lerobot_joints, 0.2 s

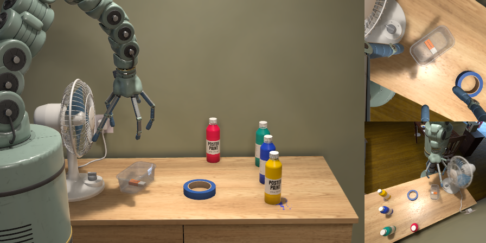R joints 67 13 -14 23 44 14 55, 361 -393 1069, 19 -5 -98, -68 -72 -10, 108, tips 0 -67 192, 138 -45 165, 33 46 192, -33 46 192, -138 -45 165. Torso joints 317. Camera -1261 -58 1654, 90 -29 -32, -31 -95 -2
{"j1.pos": 67.4, "j2.pos": 13.3, "j3.pos": -14.4, "j4.pos": 23.1, "j5.pos": 44.0, "j6.pos": 14.1, "j7.pos": 54.9, "grip.pos": 59, "thumb_x.pos": 0.0, "thumb_y.pos": -67.1, "thumb_z.pos": 191.8, "index_x.pos": 138.3, "index_y.pos": -45.0, "index_z.pos": 165.3, "middle_x.pos": 33.4, "middle_y.pos": 45.9, "middle_z.pos": 191.7, "ring_x.pos": -33.4, "ring_y.pos": 46.0, "ring_z.pos": 191.7, "little_x.pos": -138.4, "little_y.pos": -45.0, "little_z.pos": 165.3, "t1.pos": 317.5}

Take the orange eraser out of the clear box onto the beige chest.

{"j1.pos": 73.7, "j2.pos": 17.1, "j3.pos": -19.7, "j4.pos": 17.1, "j5.pos": 38.8, "j6.pos": 17.9, "j7.pos": 70.9, "grip.pos": 49, "thumb_x.pos": 0.0, "thumb_y.pos": -58.1, "thumb_z.pos": 191.8, "index_x.pos": 138.4, "index_y.pos": -44.8, "index_z.pos": 165.2, "middle_x.pos": 26.4, "middle_y.pos": 35.9, "middle_z.pos": 191.7, "ring_x.pos": -26.4, "ring_y.pos": 36.0, "ring_z.pos": 191.7, "little_x.pos": -138.4, "little_y.pos": -44.8, "little_z.pos": 165.2, "t1.pos": 317.5}
